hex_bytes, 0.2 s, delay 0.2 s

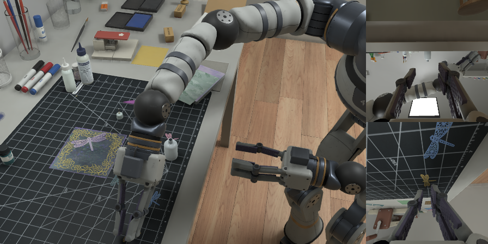R -108 613 381, -21 71 -67, 94 -3 -33, 18. L 128 608 553, -97 0 25, -25 0 -97, 52. Camera 648, 0 67 74, 100 0 0

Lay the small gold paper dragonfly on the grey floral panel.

80F802815800800800D9C8007FF800800800800910
